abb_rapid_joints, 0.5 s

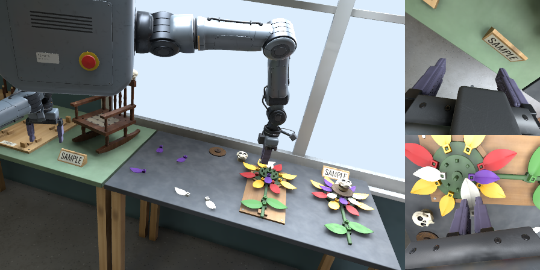R joints 50 104 -106 87 -34 12 0, 129 -709 115, 0 0 -100, -98 21 0, 13. L joints -25 16 -24 132 14 -103 15, 250 170 123, 0 0 -100, 0 -100 0, 94. Torso joints 511. Base. Camera -874 -181 739, 87 -21 -45, -17 -98 13
T_ROB_R: MoveAbsJ [49.6,104.0,-106.3,86.6,-34.5,11.9,-0.4], vmax, fine, tool0;
T_ROB_R: g_MoveTo 12.9;
T_ROB_L: MoveAbsJ [-24.6,15.9,-24.3,131.5,14.1,-103.1,14.9], vmax, fine, tool0;
T_ROB_L: g_MoveTo 94.0;
Set_torso [511.5];
Set_base [0.0,0.0,0.0];

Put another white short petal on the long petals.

T_ROB_R: MoveAbsJ [46.2,90.9,-114.1,60.2,-24.9,28.0,13.4], vmax, fine, tool0;
T_ROB_R: g_MoveTo 9.1;
T_ROB_L: MoveAbsJ [-24.7,15.9,-24.3,131.6,14.1,-103.0,14.9], vmax, fine, tool0;
Set_base [-0.2,0.1,0.0];
